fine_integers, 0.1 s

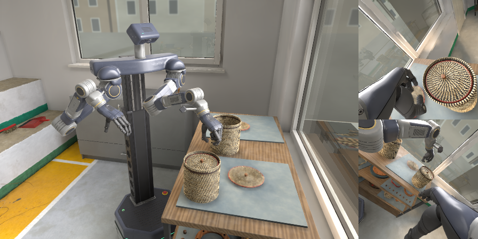R 359 -279 262, 2 3 -100, 71 70 3, 96, tips 15 -12 123, 21 106 124, 4 106 125, -13 107 122, -28 104 102. L 636 57 218, 8 0 -100, -98 -17 -7, 15, tips 18 -26 106, 18 -68 108, 6 -43 74, -10 -40 66, -21 -39 60. Base. Camera 1390 -577 752, -78 48 -39, 53 85 -1
35944,-27919,26185,12029,28922,506,9600,1495,-1206,12306,2110,10566,12424,395,10633,12532,-1254,10669,12162,-2814,10436,10223,63570,5726,21765,-23617,19947,-891,1467,1762,-2618,10640,1758,-6847,10815,613,-4325,7426,-968,-4006,6624,-2098,-3917,5964,0,0,0

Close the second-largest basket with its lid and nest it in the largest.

35975,-27938,26182,12030,28921,505,9600,1492,-1200,12307,2112,10562,12425,393,10631,12533,-1256,10666,12164,-2815,10434,10224,61510,9968,21298,-23510,20053,-730,1436,1759,-2600,10640,1760,-6853,10811,666,-4368,7419,-975,-4054,6565,-2076,-3933,5926,-3,3,0
